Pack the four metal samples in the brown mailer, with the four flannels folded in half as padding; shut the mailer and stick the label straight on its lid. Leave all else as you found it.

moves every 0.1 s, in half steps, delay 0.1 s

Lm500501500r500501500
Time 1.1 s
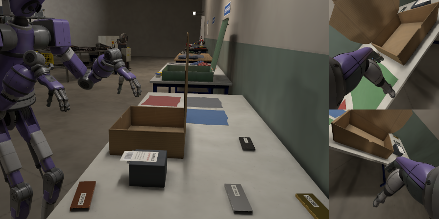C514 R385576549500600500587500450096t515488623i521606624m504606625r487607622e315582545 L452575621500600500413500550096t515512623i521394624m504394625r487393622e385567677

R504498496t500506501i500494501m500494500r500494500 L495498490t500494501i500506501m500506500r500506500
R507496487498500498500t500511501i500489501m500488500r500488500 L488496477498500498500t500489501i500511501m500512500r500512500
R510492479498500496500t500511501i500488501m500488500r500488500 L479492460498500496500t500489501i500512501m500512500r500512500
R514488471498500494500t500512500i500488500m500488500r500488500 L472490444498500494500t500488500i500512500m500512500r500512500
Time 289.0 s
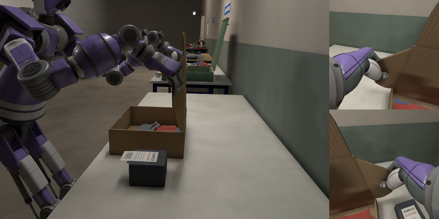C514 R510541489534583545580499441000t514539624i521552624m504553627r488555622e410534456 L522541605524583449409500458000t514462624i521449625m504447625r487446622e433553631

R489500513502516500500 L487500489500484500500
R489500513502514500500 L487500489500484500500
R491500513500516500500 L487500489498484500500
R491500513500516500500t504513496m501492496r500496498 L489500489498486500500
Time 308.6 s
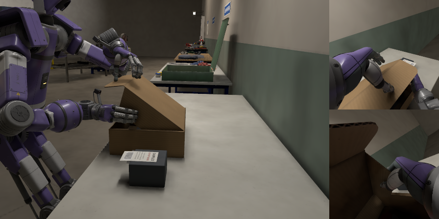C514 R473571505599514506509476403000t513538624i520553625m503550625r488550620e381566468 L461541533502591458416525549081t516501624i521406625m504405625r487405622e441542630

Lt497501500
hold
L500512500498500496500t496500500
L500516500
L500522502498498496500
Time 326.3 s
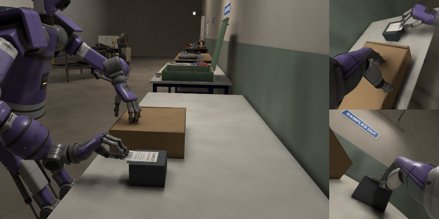C514 R468593464591540493540409497000t515538625i521553626m504553626r487552622e369542445 L459583535491600503425491566080t515501624i521406625m504406625r487405622e438550623

Rt500505498i499496498m500499499r500498499
Rt501510496i499494497m500499498
Rt501514495i499494498m500498498r501497499
Rt501514495i500495498
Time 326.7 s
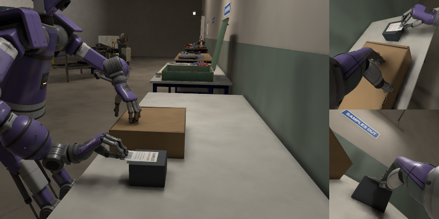C514 R468593464591540493540409497000t515537625i521550625m504552625r487550622e369542445 L459583535491600503425491566080t515501624i521406625m504406625r487405622e438550623

hold
hold
R500500500
R500498500
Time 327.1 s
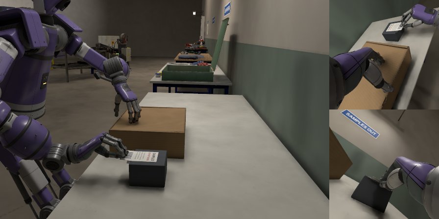C514 R468593464591540493540408497000t515539625i521550625m504551624r488550622e369542445 L459583535491600503425491566080t515501624i521406625m504406625r487405622e438550623

R502494500
R502490500
R502488500
R502488500
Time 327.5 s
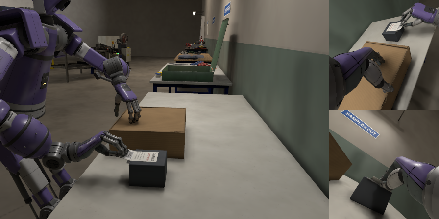C514 R468591463591541493540409497000t515539624i521549625m504551624r488550622e369541445 L459583535491600503425491566080t515501624i521406625m504406625r487405622e438550623

R502488500
R504488500
R504490500
R504490500
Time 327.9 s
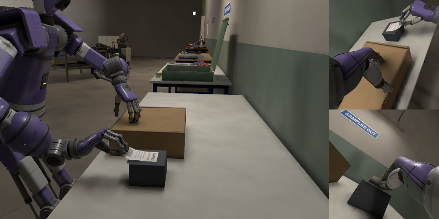C514 R469589463591541493540409496000t515539624i521549625m504551624r488548621e369540444 L459583535491600503425491566080t515501624i521406625m504406625r487405622e438550623

R504488500
R504488500
R504490500
R504490500
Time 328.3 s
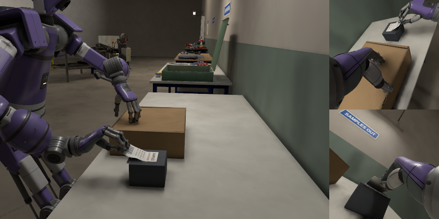C514 R469586463591541493540409497000t515539624i521549625m504551624r488548621e369538443 L459583535491600503425491566080t515501624i521406625m504406625r487405622e438550623

R502488500
R502488500
R502490500t502511496i500497499m501497499
R504490498
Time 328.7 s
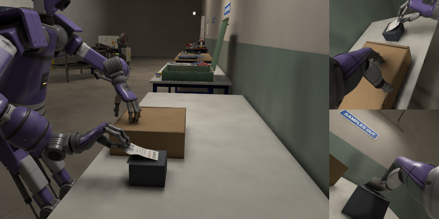C514 R470584463591541493540409497000t515539624i521549625m504552625r488548621e369536443 L459583535491600503425491566080t515501624i521406625m504406625r487405622e438550623

R504488500
R504488500
R502490500
R502490500
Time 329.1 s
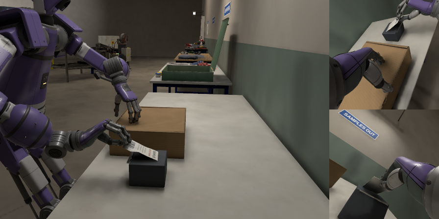C514 R471582463591540493540409497000t515539624i521549625m505552625r488548621e369535442 L459583535491600503425491566080t515501624i521406625m504406625r487405622e438550623

R504490500
R504488500
R502488500
R502490500
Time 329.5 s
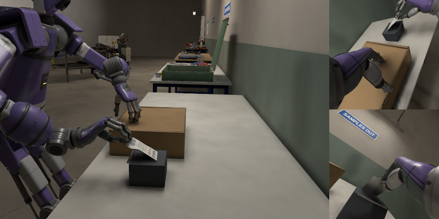C514 R472579463591541493540409497000t515539624i522549625m505552625r488548621e369534441 L459583535491600503425491566080t515501624i521406625m504406625r487405622e438550623

R504490500m500496497
R504488500
R502488500
R502490500
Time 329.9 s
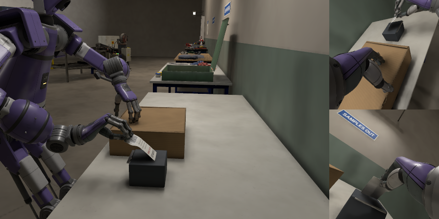C514 R472577463591540493540409497000t515539624i522550625m504551624r488548621e368532441 L459583535491600503425491566080t515501624i521406625m504406625r487405622e438550623

R502490500
R502490500
R502494500
R502496500
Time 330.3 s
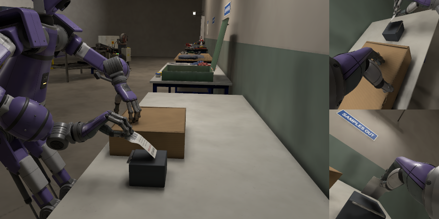C514 R473575463591541493540409497000t515539624i522550625m504551624r488548621e368531440 L459583535491600503425491566080t515501624i521406625m504406625r487405622e438550623

hold
hold
hold
R500488504 L505494510502504500500
R501476508 L510486521502508498500
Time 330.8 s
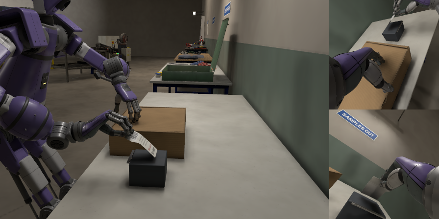C514 R473574463591541493540409497000t515539624i522550625m504551624r488548621e368531440 L459583535491600503425491566080t515501624i521406625m504406625r487405622e438550623

R501464514 L514476531502510498500
R502458520 L519474537504512500500
R502464532 L523478538504512500500
R505474544 L523484538502510500500
